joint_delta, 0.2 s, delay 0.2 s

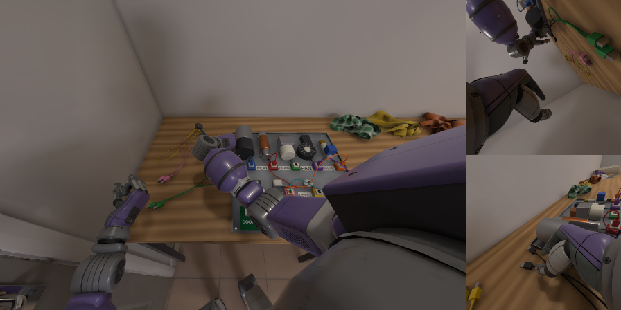R joints 37 0 -15 73 135 78 -49, 584 -243 891, 68 -11 -73, -15 -99 0, 13, tips 15 27 124, 15 66 125, 7 43 74, -10 40 66. L joints -2 24 -17 117 8 -1 -79, 457 137 1000, 98 21 4, -21 98 -5, 12, tips 15 -27 124, 15 -66 125, 6 -43 74, -10 -40 66. Torso joints 518. Base. Head -28 50. Camera 97 -36 1410, 57 -30 -76, -47 -88 0

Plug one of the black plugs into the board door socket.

R502499501482498489511501t500500500i500500500m500500500r500500500 Lt500500500i500500501m500500500r500500500 B500500500
